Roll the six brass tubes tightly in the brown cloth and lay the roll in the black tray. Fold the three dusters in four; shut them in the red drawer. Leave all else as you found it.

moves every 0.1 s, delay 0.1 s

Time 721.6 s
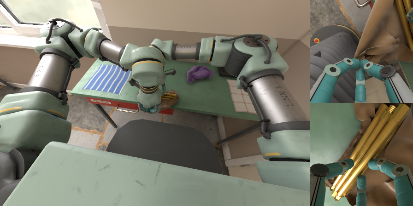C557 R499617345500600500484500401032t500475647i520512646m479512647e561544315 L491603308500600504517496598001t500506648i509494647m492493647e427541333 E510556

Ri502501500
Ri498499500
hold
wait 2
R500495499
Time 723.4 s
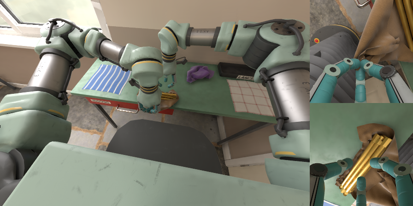C557 R511605351499600500484500401036t500474647i523513647m477513646e569535313 L491603308500600504517496598001t500506648i509494647m492493647e427541333 E510556

hold
hold
hold
L500503498
L500508497
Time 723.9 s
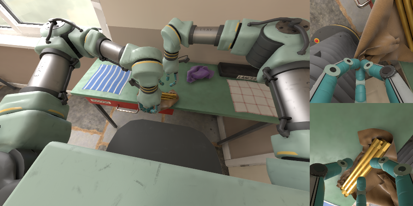C557 R513604352499600500484500401036t500474647i523513647m477513646e571535312 L491603308500600504517496598001t500506648i509494647m492493647e427541333 E510556

L500515496
L500520495
L500524495
L500525496
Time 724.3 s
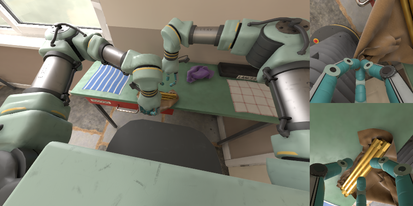C557 R513604352500600500484500401036t500474647i523513647m477513646e571535312 L491608308500600504517496598001t500506648i509494647m492493647e428544334 E510556

L500526499
L501525502
L501522503
L501517503
